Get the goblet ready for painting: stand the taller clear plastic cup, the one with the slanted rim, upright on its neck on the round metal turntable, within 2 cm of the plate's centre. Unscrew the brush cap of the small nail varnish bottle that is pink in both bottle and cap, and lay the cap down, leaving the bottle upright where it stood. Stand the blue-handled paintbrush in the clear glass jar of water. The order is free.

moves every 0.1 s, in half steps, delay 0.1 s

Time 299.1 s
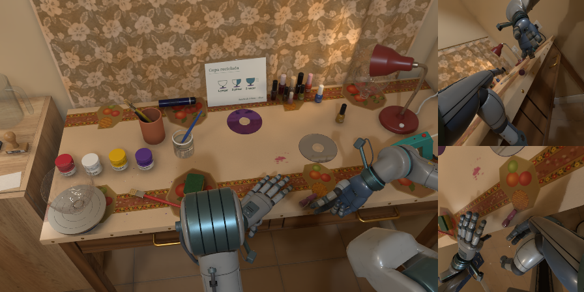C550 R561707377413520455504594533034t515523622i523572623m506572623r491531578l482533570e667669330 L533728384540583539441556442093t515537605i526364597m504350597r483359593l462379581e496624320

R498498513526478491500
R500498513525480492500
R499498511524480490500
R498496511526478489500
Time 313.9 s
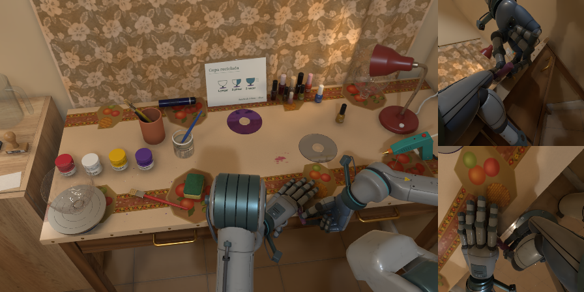C550 R555720375410542491541591509006t516537620i524559622m506557623r492529564l483531557e660658334 L552737387543582538439558445093t515537605i527360592m504350597r483359593l462379581e507632334

hold
R501500504499500496500
R499498504501500485500 L504536501
R498498505502498470500 L504538501
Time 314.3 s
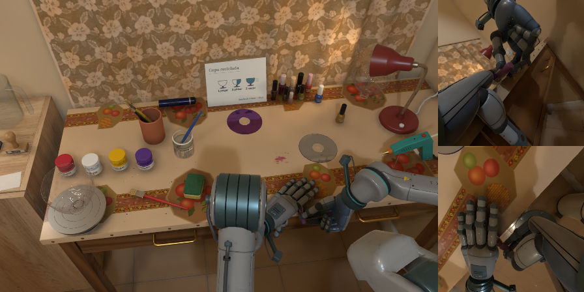C550 R555720375411544491544590509006t516537620i523559622m507557623r492529564l483531557e660657334 L553737388543582538439558445093t515537605i527358590m504350597r483359593l462379581e507633334

R498496505504498463500t505537477m497477486 L504540501i500502502
R498496505503500461500 L503542503
R496496506503500461500t505532481i496475489m497478487e425438505 L503542503
R495496504504500463500t504527486i497478491m498481489l500500501 L503542503
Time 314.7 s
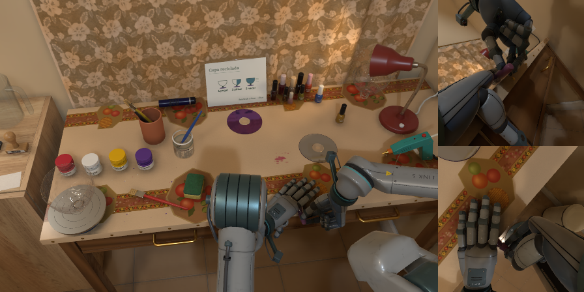C550 R555719375426567492566574512004t515539620i523558622m507557623r492529564l483531557e648646336 L553737387544581538439558445093t515537605i527358590m504350597r483359593l462379581e507633335

R496500506502500476500t503521490i497481493m498483491r500501499l500500502
Rt503515493i499490496m499492496r500501501l501500503 Li499501502
Rt502511496i499492497m499494498r500501502l501500504
Rt499496505i501503501m500502503r499502513l499501513 L502540506
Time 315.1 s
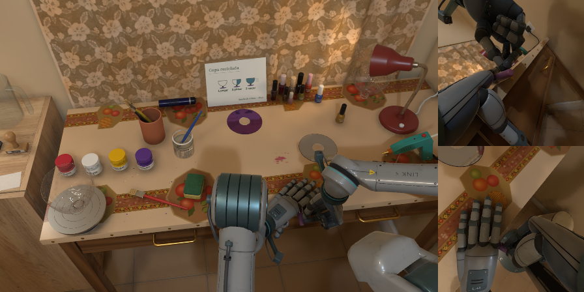C550 R555719375436577494576564513000t516546617i523552620m506549620r492530566l483531558e638639336 L553738387543581539439558446093t515537605i528357588m504350597r483359593l462379581e507633335

R498504507t499497504
Rt499499503
Rt501514493i498491497m500493496r500500499l501501501 Li499501502
R501504508t504530481i496482492m498484490r500499496l502500497 L500506506498500501500
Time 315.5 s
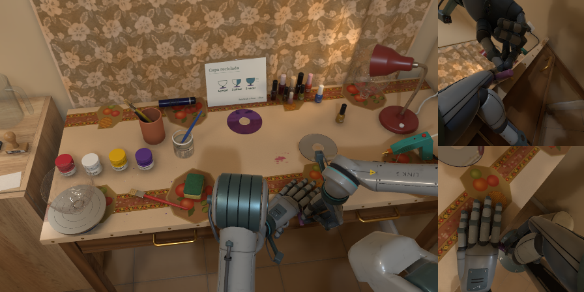C550 R555719375436577494576564513000t516545621i524555621m506551622r491531578l481532570e638639336 L553738387543582539439558446093t515537605i528357588m504350597r483359593l462379581e507633335

Rt507538470i494476488m497478485l502499496
R499504504t506534475i496480490m497482488r500499496l502499496
Rt505528480i497483492m497487491r500499496l502499496 L501508502500500500500i500501501
Rt504522485i497487494m498490493r500499496l501499496
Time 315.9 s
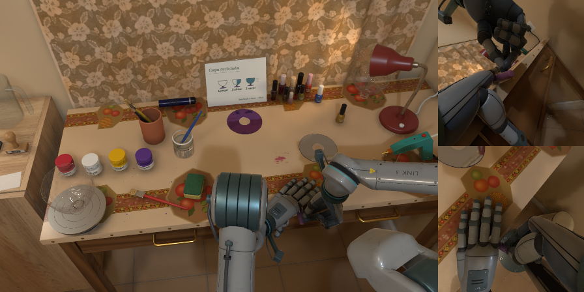C550 R555719376436577494575564513000t516548619i523553621m506547621r492530574l483531565e638639336 L553737388543582539439558446093t515537605i527357589m504350597r483359593l462379581e507632334

Rt503519488i498488495m498491495l501500498
R503500501t501507495i500497499m498500499r500500501l500501502
R503498503t498487502i500510502m499515502r500501503l500501505
Rt498475503i499516502m500523502r500502506
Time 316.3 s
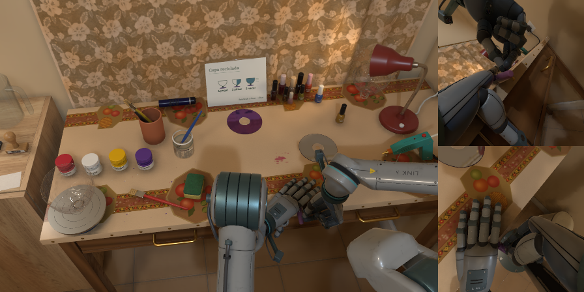C550 R555719375436577493576564513000t517547619i525553621m507548621r492529572l483530562e639639336 L553737388543582539439558446093t515537605i527358589m504350597r483359593l462379581e507632334

Ri500516502m500518502r500501503l500500502
Ri499511500m500512500r500501503l499500503
Ri500505500l499502504
hold
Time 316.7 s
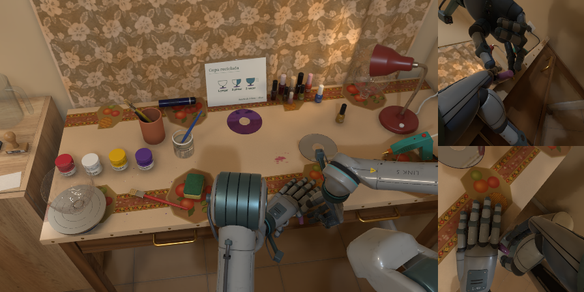C550 R555719376436577493576564513034t515523622i524572623m506571623r492531577l482531568e639639336 L553737388543582539439558446093t515537605i527358589m504350597r483359593l462379581e507632334

Ri500501500l500501502
hold
hold
R500504500501502508500t500506500i500497500m500496500
R500508500500504517500
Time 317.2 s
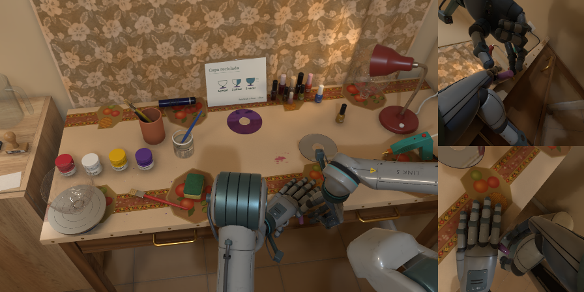C550 R555719376436576494575565513036t515522622i524573623m506573623r492532579l482532570e639639336 L553737388543581539439558446093t515537605i527358589m504350597r483359593l462379581e507632334

R501512502500506523500t500504500i500497500m500496500
R499514503500506530500i500501500m499500500
R498514501499506534500t501508498i499497500m500497499r500499497l500500499
R498514501499506534500t500503499i500499500m500499500r500500499l500500501
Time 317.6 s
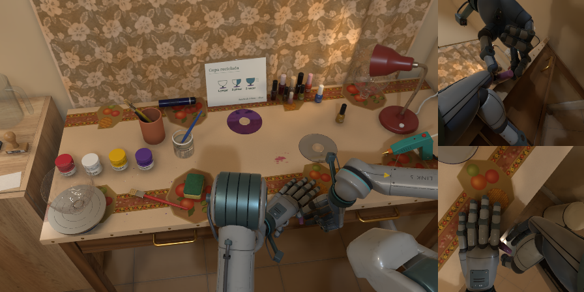C550 R554720376422562496562578510028t515527622i524571623m506569622r492532578l482532570e647645336 L553737388543581539439558446093t515537605i527358589m504350597r483359593l462379581e507632334

R500514500499506534500t501510497i499495499m500495499r500499497l501500498
R500512500500504536500t499496501i500499500m500501501r499500501l500500501
R499512503498502537500
R499512503497498535500t499493502r500500501
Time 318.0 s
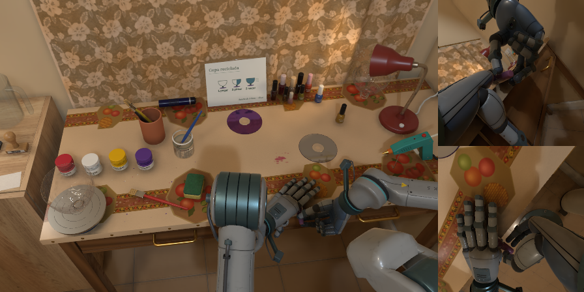C550 R554722376408539499539592508020t515532621i523567622m506567622r491531578l482532569e659656333 L553737388543581539439558446093t515537605i527358589m504350597r483359593l462379581e507632334

R499510503499496534500
R500508500499496534500t500499500
R500508500497496533500
R499508503497494533500
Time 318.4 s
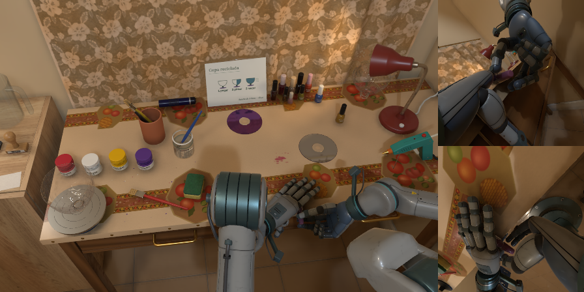C550 R553723376401514496514599507026t515527622i523568623m506568623r492531578l482532570e667669331 L553737388543581539439558446093t515537605i527358589m504350597r483359593l462379581e507632334

R499506504498496526500
R501504504500498519500
hold
R500502500
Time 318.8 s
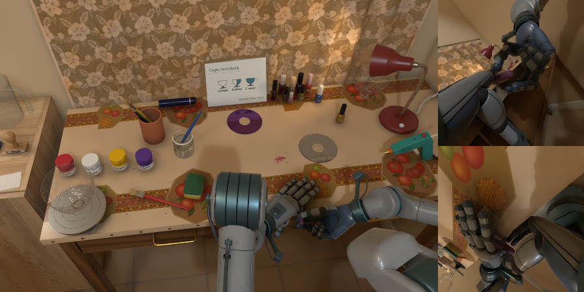C550 R553723376400497494496600506026t515527622i523568623m506568623r492531578l482532570e671679329 L553737388543582539439558446093t515537605i527358589m504350597r483359593l462379581e507632334

R500502500
hold
hold
R501500502500498500500
R503498503503498501500
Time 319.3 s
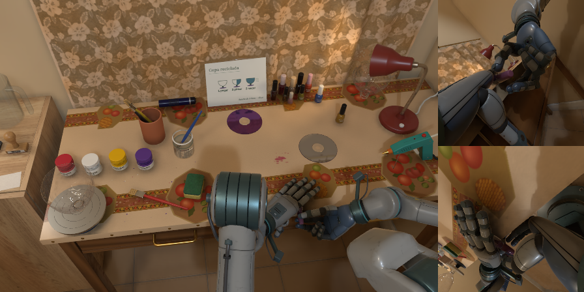C550 R553724376400497493496600507026t515527622i523568623m506568623r492531578l482532570e671679329 L553737388543581539439558446093t515537605i527358589m504350597r483359593l462379581e507632334

hold
hold
hold
hold
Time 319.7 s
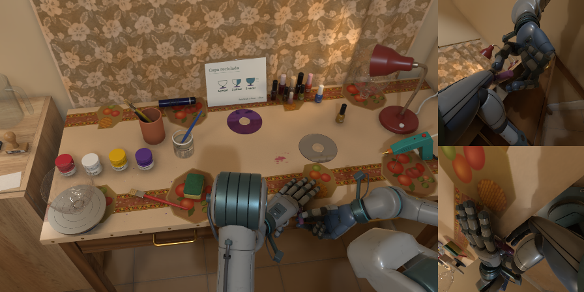C550 R554723376400496493496600508026t515527622i523568623m506568623r492531578l482532570e671680329 L553737388543581539439558446093t515537605i527358589m504350597r483359593l462379581e507633334

Rt500505500i500497500m500495500
hold
Rt500505500i500496500m500495500
Rt500504500i500496500m500495500
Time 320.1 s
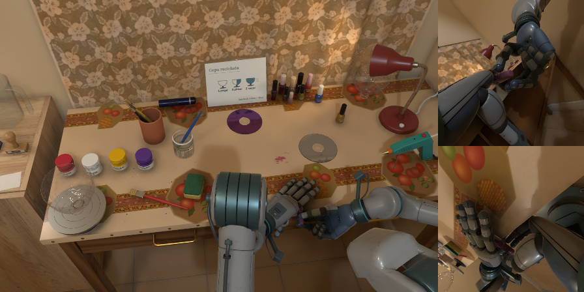C550 R553723376400496493496600508018t515531622i523565623m506564623r492531578l482532570e671680329 L553737388543581539439558446093t515537605i527358589m504350597r483359593l462379581e507633334

Rt500504500i500496500m500495500
Rt500499500i500496500m500495500
Rt500499500i500496499m500495500
Ri500496499m500499500
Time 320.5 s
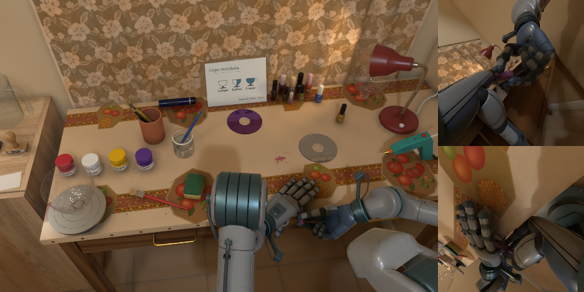C550 R553723376400496493496600508013t515532622i523560622m506559623r492531578l482532570e671680329 L553737388543581539439558446093t515537605i527358589m504350597r483359593l462379581e507633334

hold
Rt501509497i499500500m500495498r500500499l501500500
Rt502517494i499496499m499491496r500499496l501500497
Rt503522491i499492498m499488494l502499496
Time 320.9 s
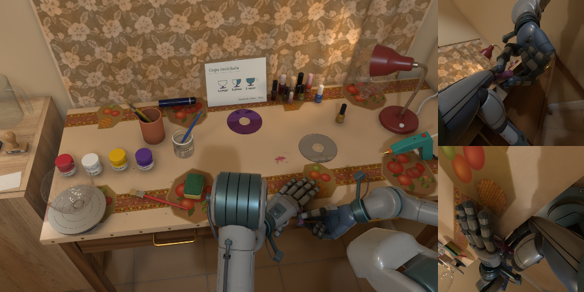C550 R553723376400496493496600508011t515533622i523559622m506558623r492531578l482532570e671680329 L553737388543582539439558446093t515537605i527358589m504350597r483359593l462379581e507632334

Ri499491498m499488494r500499496
Rm499487494r500499496l502500496
Rr500499496l501499496
Rr500499496l501499496
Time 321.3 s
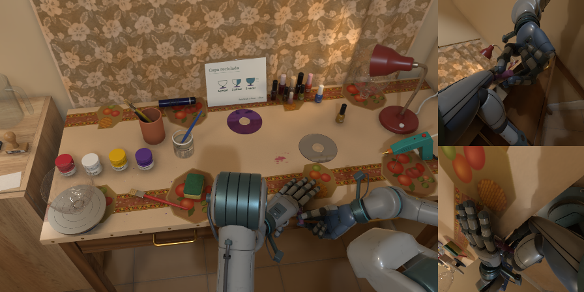C550 R553723376400496493496600508009t515534622i523558622m505557623r492530573l483531565e671680329 L553737388543582539439558446093t515537605i527358589m504350597r483359593l462379581e507632334

Rt503520492r500499496l501499496
Rr500499496 L500504500
Rr500499496l500500498 L498500501497500503500
R501498502494498500500m501489495r500499496l500501498 L498498501
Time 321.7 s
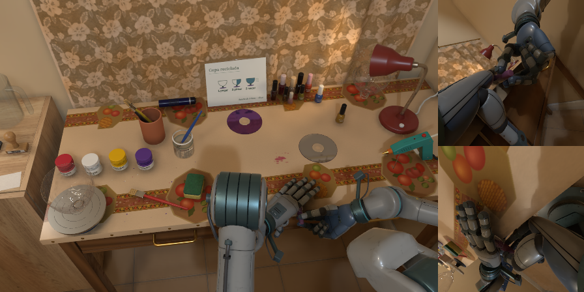C550 R553723376400496493496600508008t514534622i523558622m505557623r492528569l484530560e671680329 L553737388543582538439557445093t515537605i527358589m504350597r483359593l462379581e507632334

R503496501487496498500 L500500500499500503500
R503494501482496498500
R503492501480496498500r500500497l500501499 L500500500
R503494501484496497500
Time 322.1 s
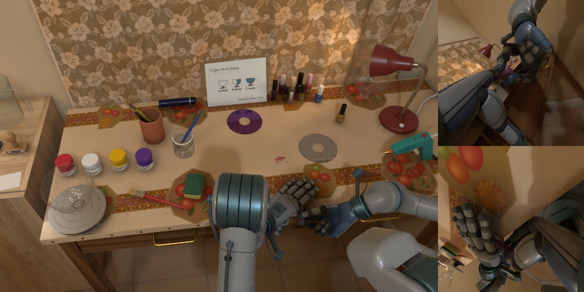C550 R554722376401496491497600497009t515534622i523558622m507557623r492528566l483531558e671679330 L553737388541583537438556445093t515537605i527358590m504350597r483359593l462379581e508631333

hold
R501500502498500501500
hold
hold
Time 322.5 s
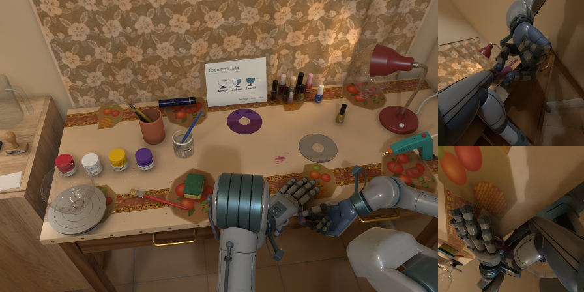C550 R554722376401497489497600492009t515534622i523558622m507557623r492528564l483531557e670678331 L553737388541583537438556445093t515537605i527358590m504350597r483359593l462379581e508631333

Li498503504
Li498502503
Li498502503
Li499502503
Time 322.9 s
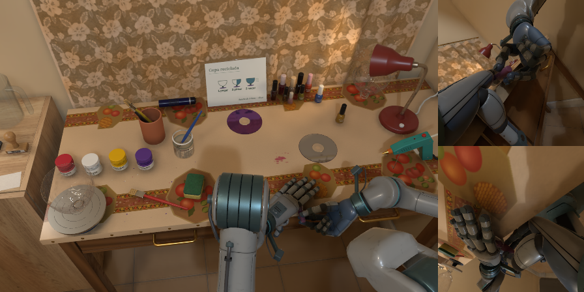C550 R554722376401497489497600492009t515534622i523558622m507557623r492528564l483531557e670679331 L553737388541583537438556445093t515537605i526360592m504350597r483359593l462379581e508631333

Li500504505
Li501506507
Li502505505
Li502501501
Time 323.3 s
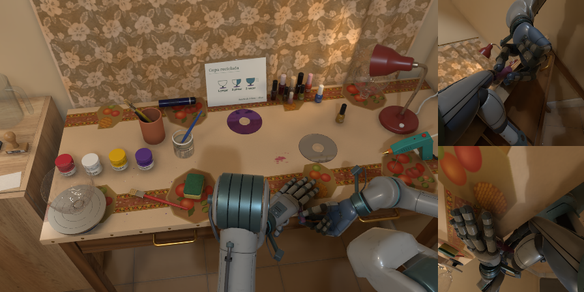C550 R554722376401497489497600492009t515534622i523558622m507557623r492528564l483531557e670679331 L553737388541583537438556445093t515537605i526364598m504350597r483359593l462379581e508631332

Li502498497
Li500497497
Li499497497
Li497497497
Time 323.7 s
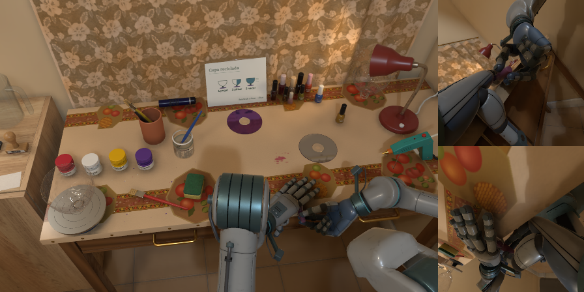C550 R554722376401497489497600492009t515534622i523558622m507557623r492528564l483531557e670679331 L553737388541583537438556445093t515537605i527362596m504350597r483359593l462379581e508631332

Li497497497
L498506501i497498497
L498508501i499499498
L500512500i501500501
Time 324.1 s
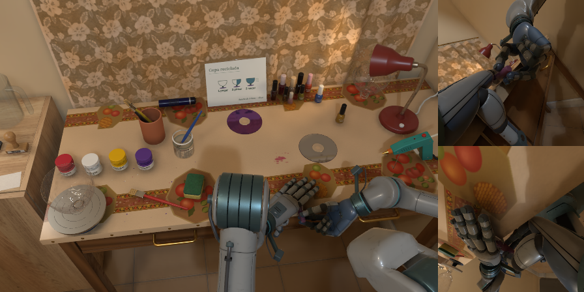C550 R554722376401497489497600492009t515534622i523558622m507557623r492528564l483531557e670679331 L553737388541583537438556445093t515537605i524359591m504350597r483359593l462379581e508631333

L500516500
L498520501498502501500
L498524501
hold
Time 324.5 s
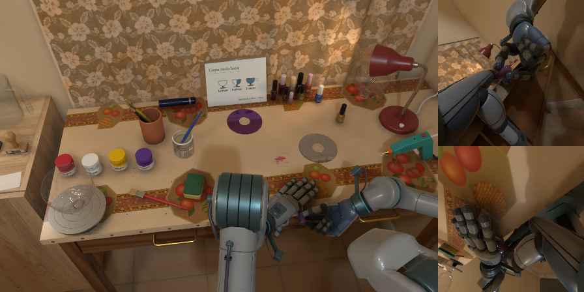C550 R554722376401497490497600492009t515534622i523558622m507557623r492528564l483531557e670679331 L553737388542583537438556445093t515537605i525359591m504350597r483359593l462379581e507632334

hold
L498518501i500501501
L498510501
L499504503
L501498502
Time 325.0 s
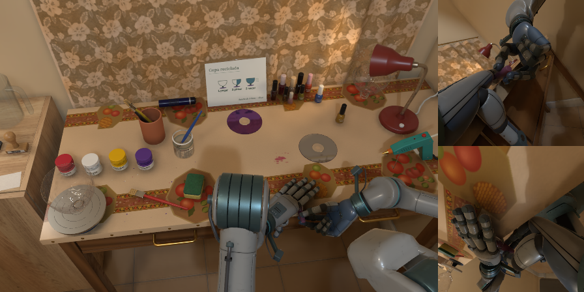C550 R554722376401497489497600492009t515534622i523558622m507557623r492528564l483531557e670679331 L553737388541583537438555445093t515537605i526358590m504350597r483359593l462379581e508631333

R502500499 L499496503501492497500
L498498505501488497500
hold
L498500501500498500500
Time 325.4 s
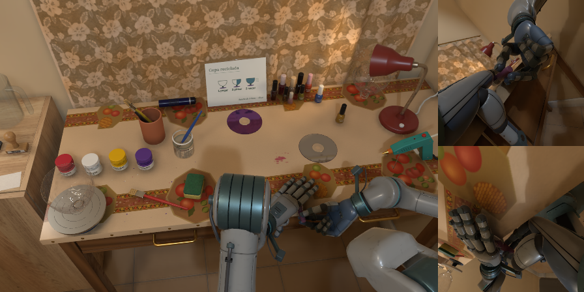C550 R554722376401497489497600492009t515534622i523558622m507557623r492528564l483531557e670679331 L552737388540583539441556442093t515537605i526359591m504350597r483359593l462379581e508631332

hold
hold
R500500500 L500500500500498500500
L498500501
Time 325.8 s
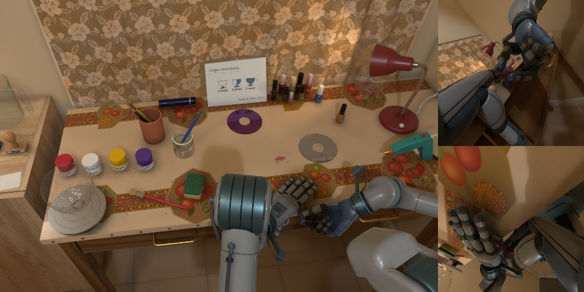C550 R554722376401497489497600492009t515534622i523558622m507557623r492528564l483531557e670679331 L552737388540583539441556441093t515537605i526359591m504350597r483359593l462379581e509631332

L499504503502498499500
L499510503i500501501
L500514500
L500518500
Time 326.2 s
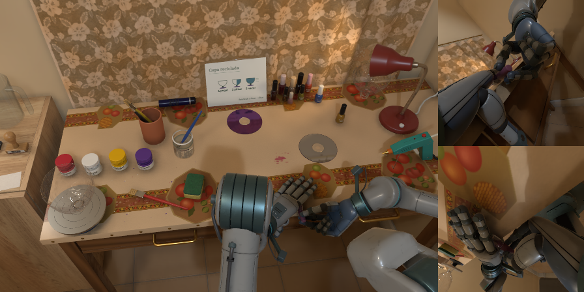C550 R554721376401497489497600492008t515534622i523558622m507557623r492528564l483531557e670679331 L552737388539583541442556441093t515537605i526359591m504350597r483359593l462379581e509631332

hold
Li500500501
L500516500
hold
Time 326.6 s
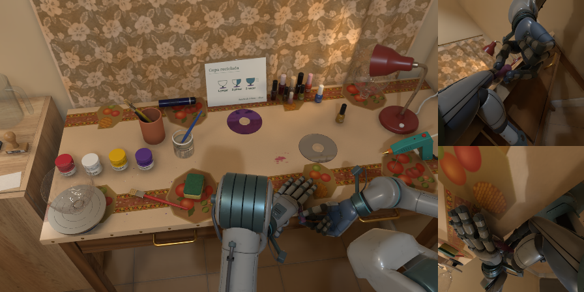C550 R554721376401497490497600492009t516534622i523558622m507557623r492528564l483531557e670679331 L552737388539582541442557441093t515537605i526358591m504350597r483359593l462379581e509632333

Rt502525489i498490497m498486492r499501499l501500501
Rt505537478i497483493m498479487l501500502 Li500501501
Rt506542473i496479492m498476485l501500501
Rt507543472i496478491m499475485r500501498
hold
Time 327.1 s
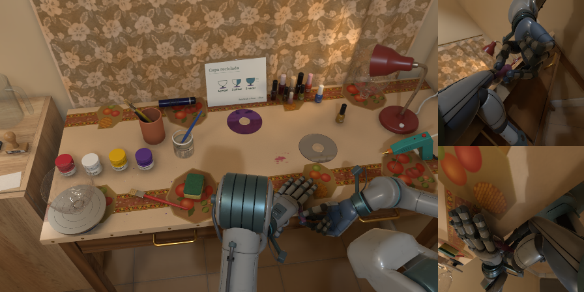C550 R554721376401497490497600492007t515535621i525558622m506556623r492528565l483531557e670679331 L552737388539582541442557441093t515537605i526358590m504350597r483359593l462379581e509631333

Ri493479491
Li500501501
R500500500499500498500 L498518501
R500498500502500487500 L498522501
R498496501504500473500 L498526501
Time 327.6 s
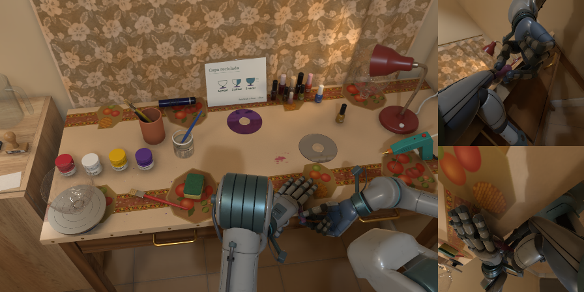C550 R554721376401497490498600492007t515535622i525558622m507556623r492529564l483531557e670678331 L552737388539582541442557441093t515537605i527358589m504350597r483359593l462379581e509632333

R499494503503500465500 L500528500
R499494503502500463500 L500532500i500501501
R499494503503500465500t507541473i494477490m497473483 L501534502
R499496503503500465500 L501536502
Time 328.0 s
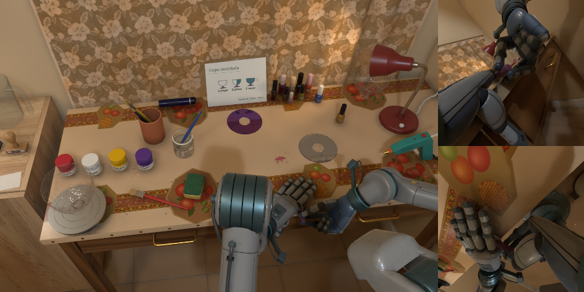C550 R554721376403520490520598495007t515536621i525559622m507558624r492529564l483531557e666669334 L552737388540582541443557441093t515537605i527356587m504350597r483359593l462379581e509632334

R499496504502500463500 L503536501
R499496504503500465500 Li499503504
R499498504503500478500 Li500502503
Rt507539475i493475489m497471481
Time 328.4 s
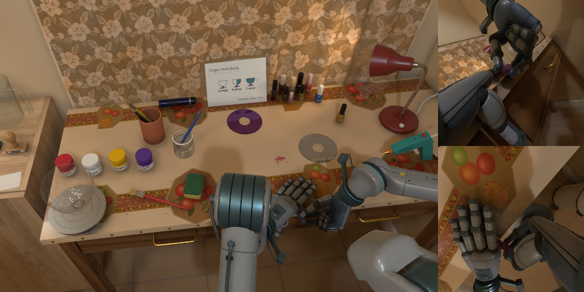C550 R554721376411544491544590498007t515537621i526559622m507558624r492529564l483531557e658658337 L552737388540581542444558441093t515537605i527355585m504350597r483359593l462379581e509632334

hold
hold
R501500504500500483500 L505538502
R499498504501500472500 L505540502i500501502
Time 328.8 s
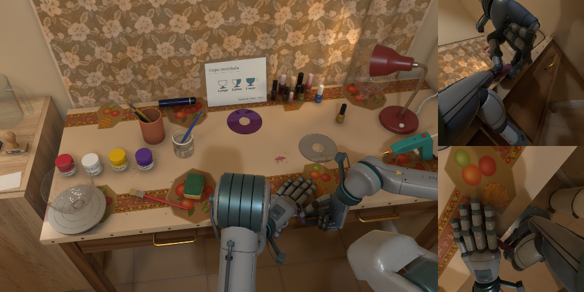C550 R554721376412547491547588499007t515537620i524559622m506558624r492529564l483531557e656657337 L552738388541581542444558441093t515537605i527354584m504350597r483359593l462379581e508633334

R499498504501500478500 L505542502
hold
Rt507538476m497470480
hold
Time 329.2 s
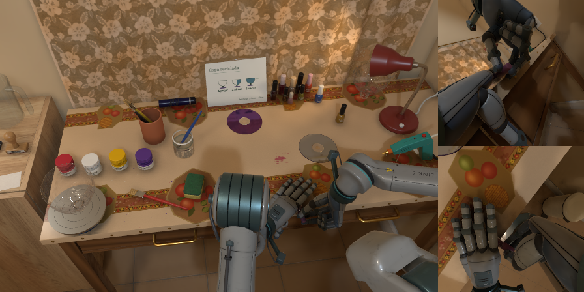C550 R554720376419558492559581500007t515537620i524560622m506558624r492529564l483531557e650651339 L552738388541581542444559441093t515537605i527353582m504350597r483359593l462379581e508633335

R502502506499500496500 Li500502503
R500500506500500483500
R498498505501500472500 L505540502
R498500505501500478500t508537478i495473489
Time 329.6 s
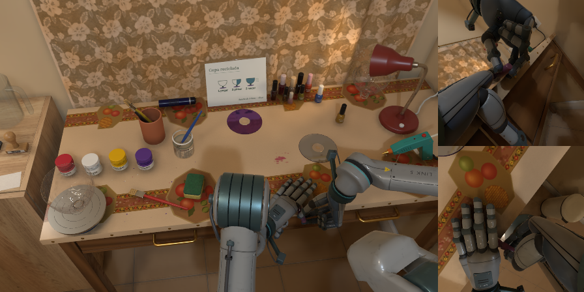C550 R554720376422562493563578501006t515538620i524560622m507559624r492529564l483531557e648649339 L552738388541581542444559441093t515537605i527352581m504350597r483359593l462379581e508633335

hold
Li500502503
hold
R502502506499500496500
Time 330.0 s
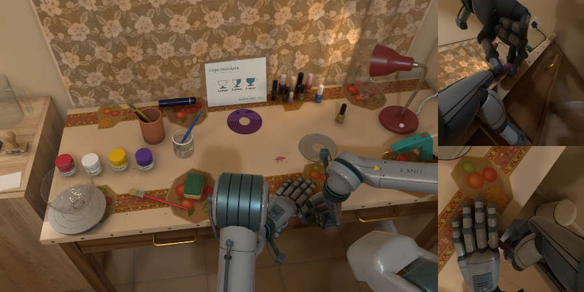C550 R554720376428569493569572502006t515537620i524559622m507558624r492529564l483531557e643645340 L552738388542581542444559441093t515537605i526351579m504350597r483359593l462379581e508633335

R500500506499500484500 L510540503495502510500
R498500505501500472500 L509542501493502511500
R499500504502500480500i495474489m497469479
R502502506 Li500502503
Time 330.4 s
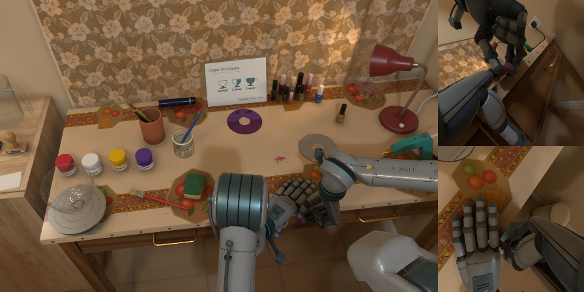C550 R554720376434575493575566502006t515537620i524559622m507558624r492529564l483531557e637642340 L552738388542581541444558441093t515537605i526351578m504350597r483359593l462379581e508633335

R504504507499502498500
R502504506
hold
hold
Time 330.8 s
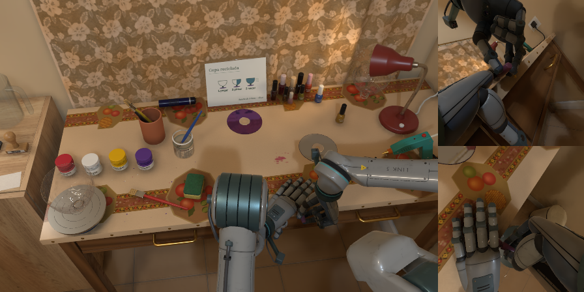C550 R553720376438579495579562502006t515537620i524559622m506558624r492529564l483531557e636641340 L552738388542581541444558441093t515537605i526350576m504350597r483359593l462379581e508633335

R502500506499500485500e465480497 L510540503495500510500i501501503
R499500504501500472500
R498500505503500467500 L507542502494502513500
R498500505502500470500
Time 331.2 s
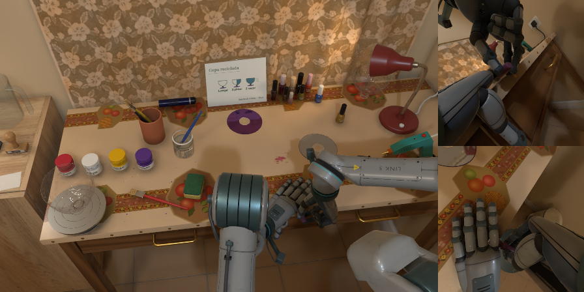C550 R553720376446584495584554503006t515537620i524559622m506558624r492529564l483531557e629638340 L552738388542582540444558440093t515537605i526349575m504350597r483359593l462379581e508633335

R499500504500500481500
R502502506499500492500 Li500501503
hold
hold
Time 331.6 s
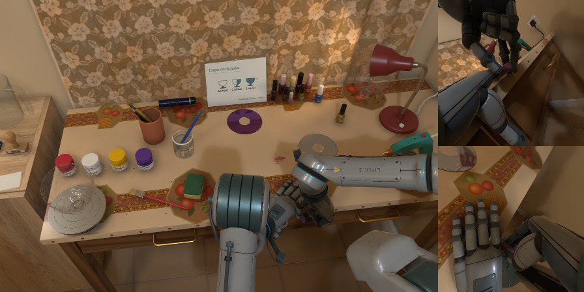C550 R553720376459591497591541504007t515536621i524559622m506558624r492529564l483531557e620634340 L552738388540583539443556440093t515537605i526349575m504350597r483359593l462379581e508632334

R499502504501500489500 L508538504495500510500
R499502504501500478500t509540476m497470479 L509534501493500511500
Li500501501
R498500505
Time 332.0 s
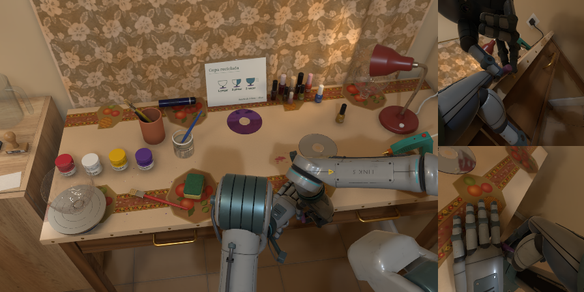C550 R554720376467594498594533504007t515535621i524557622m506557624r492529564l483531557e615633339 L552738387539584538442555439093t515537605i526349575m504350597r483359593l462379581e509631333

R499500504499500498500
hold
hold
Rt507539478i495478491m497473482
